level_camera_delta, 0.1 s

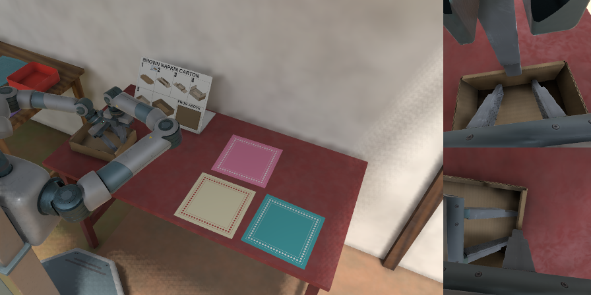R -442 1279 1331, 0 100 0, 93 0 -36, 0. L -461 1333 1339, 60 76 -23, -36 0 -93, 61. Base. Camera 2158, 1 70 71, 100 -2 0

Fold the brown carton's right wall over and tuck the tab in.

R500505500500500500500 L504501499 B500500500
